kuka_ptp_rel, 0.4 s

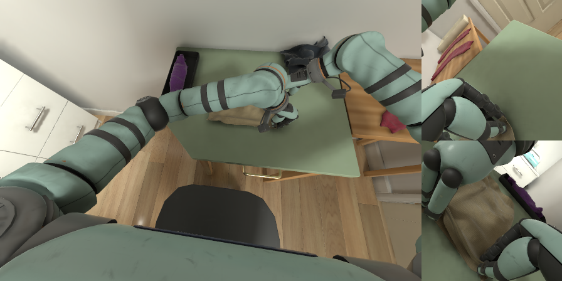R joints 62 60 -42 95 125 -81 -29, 538 -172 776, -1 4 -100, 2 100 4, 0, tips 12 30 105, 16 42 105, 4 43 106. L joints 75 11 -55 94 78 -85 30, 437 -167 776, 0 0 -100, -19 98 1, 0, tips 13 -31 105, 19 -42 105, 3 -42 106. Torso joints 128. Base. Camera 208 8 1203, 33 8 -94, 13 -99 -4

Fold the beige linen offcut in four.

R: PTP_REL {A1 3.11, A2 -0.50, A3 -0.79, A4 1.50, A5 0.05, A6 -0.53, A7 4.18}
L: PTP_REL {A1 1.26, A2 3.17, A3 1.31, A4 4.14, A5 3.60, A6 -2.61, A7 2.47}
